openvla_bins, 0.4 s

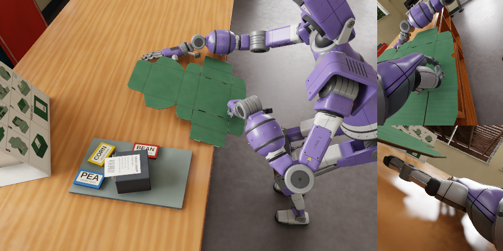R -130 -271 1657, -45 75 48, -88 -26 -41, 96, tips 123 25 44, 27 143 97, 4 153 102, -18 145 97. L 196 -22 1395, -4 63 78, 20 77 -61, 0, tips 33 -78 95, 29 -110 121, 5 -40 64, -10 -38 59. Base. Camera 1737, 2 -68 -73

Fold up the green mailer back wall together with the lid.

127 134 123 128 128 128 254 128 128 127 128 128 128 128 128 128 128 128 128 125 112 113 129 126 125 0 128 128 128 128 128 128 128 128 128 128 128 128 128 128 128
